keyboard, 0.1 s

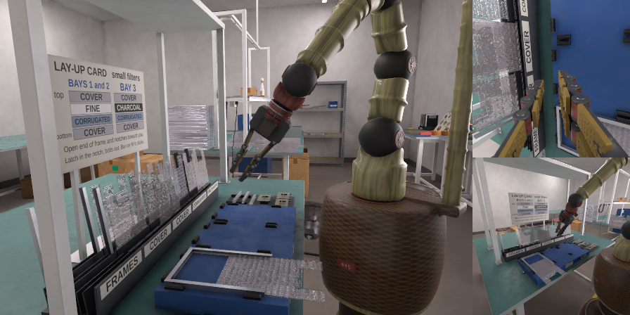R 9 178 822, -52 83 20, 81 55 -18, 21. Base. Camera 1152, 0 17 98, 100 2 0

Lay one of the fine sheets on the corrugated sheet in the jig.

> a8 r5 w27 k1 l2 z3
